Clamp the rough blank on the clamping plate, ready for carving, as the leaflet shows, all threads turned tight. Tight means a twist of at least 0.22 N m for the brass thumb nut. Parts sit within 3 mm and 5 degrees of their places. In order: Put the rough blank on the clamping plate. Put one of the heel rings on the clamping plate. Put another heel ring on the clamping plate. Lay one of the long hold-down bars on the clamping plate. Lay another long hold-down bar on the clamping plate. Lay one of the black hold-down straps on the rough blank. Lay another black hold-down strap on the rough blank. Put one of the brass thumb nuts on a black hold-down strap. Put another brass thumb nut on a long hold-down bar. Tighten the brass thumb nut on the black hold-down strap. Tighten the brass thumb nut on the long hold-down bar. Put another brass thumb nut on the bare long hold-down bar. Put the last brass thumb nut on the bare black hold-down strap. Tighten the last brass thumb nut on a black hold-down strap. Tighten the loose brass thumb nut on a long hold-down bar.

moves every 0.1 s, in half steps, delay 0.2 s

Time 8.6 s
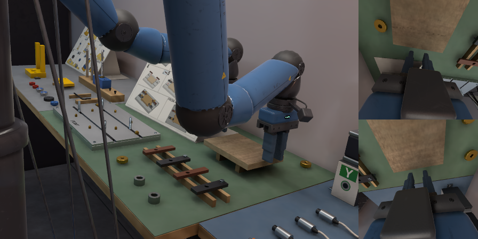C519 R565596468501600497583500555025e513547409 L535596513498600502417500444026e466523477

R502510499 L500510500
hold
hold
hold
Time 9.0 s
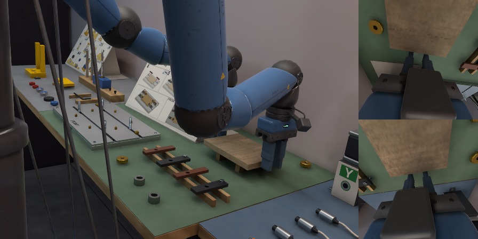C519 R565600468502600498583500555025e513548409 L536600513498600502417500444026e467522478

R497498504 L501500497
R495498507 L503500494
R493498508 L506498490
R493498508 L506498490
hold
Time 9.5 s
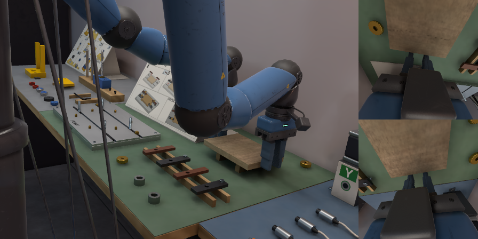C519 R565599469502600498583500555025e513547409 L536600512498600502417500444026e467522477

R493500508 L506498490499500498500
hold
hold
R492484507 L505484488
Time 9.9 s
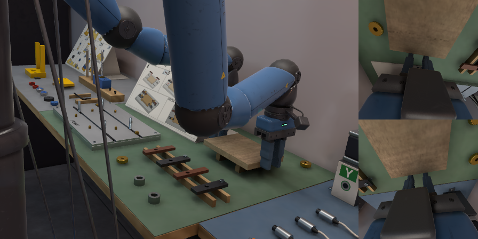C519 R565599469502600497583500555025e513547409 L536600512498600503417500444026e467522477

R489468504503498501500 L501468486
R474460494 L485460474
R454462484503496501500 L463462463498498497500
R429470485 L437470462498496497500
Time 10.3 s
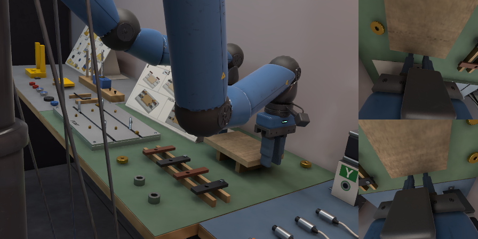C519 R565596469502600497583500556025e513547409 L536597512497600503417500444026e465524476

R409480494504496503500 L417480471497496499500
R398488511 L407490490
R398494530 L409498510
R399498545 L412500527
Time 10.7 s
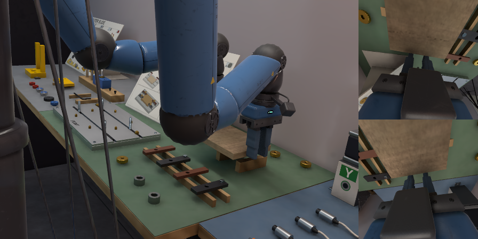C519 R552591464503600497582499557025e506549402 L522590507498600504418500442026e451536470

R401498553502500503500 L415500536
R403498559 L418500542
R406496562504500503500 L419498543499502498500
R405496563 L420498545
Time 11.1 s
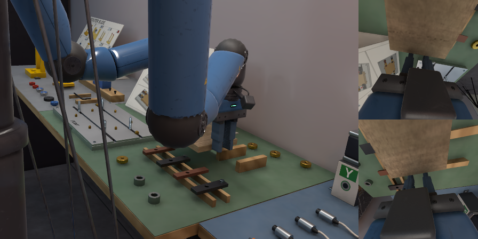C519 R531590471503600496582500557025e502550400 L501590514498600503418500442026e436543468

R406494565504500503500 L421500547
R407494566 L422500549
R407496568505500504500 L422500549497502499500
R408496570 L421500551
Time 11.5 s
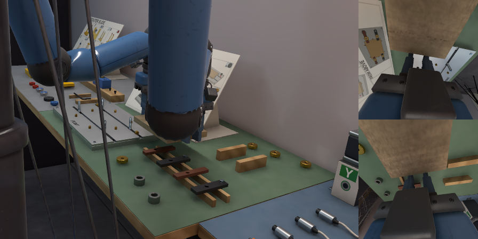C519 R510591484503600496582500557025e500548410 L480590527498600504418501443026e426546469

R408494570 L421500551
R409494572504500503500 L422500553
R409494572 L422500553
R410492573 L423500555
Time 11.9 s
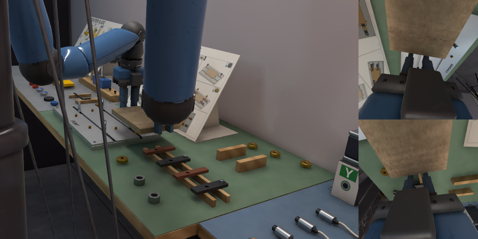C519 R494591496503600496583500556025e497546419 L464590539498600504417501444026e422546471

R413492574506500503500 L426500556
R418494571 L432500550497500499500
R426494564 L438500544
R436490557 L449500536
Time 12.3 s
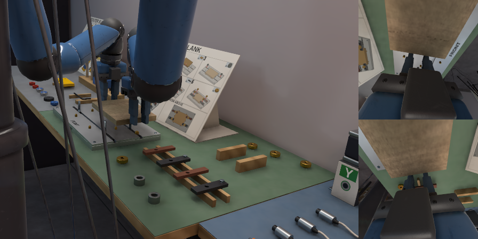C519 R474591511503600496583500556025e488537437 L445590554498600504417501444026e418545479

R449490547 L460500527
R459492537 L473502517
R470492528 L483500510
R481492520 L493500499
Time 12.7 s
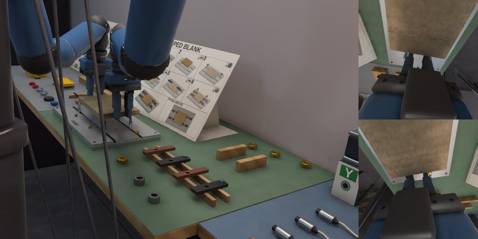C519 R463591520503600496583500556025e484532445 L434590563498600504417501444026e416543484

hold
hold
hold
R493500508 L506510490
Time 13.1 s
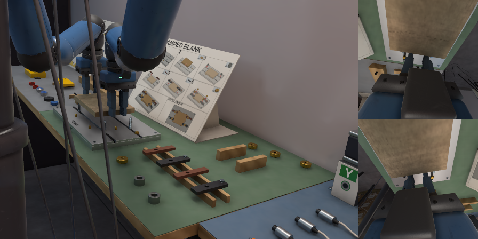C519 R460591522503600496583500556025e482529448 L431590565498600504417501444026e415542486

R492510511 L507522492
R492520511 L505530493
R492522511 L505534493
R494522510 L506534490
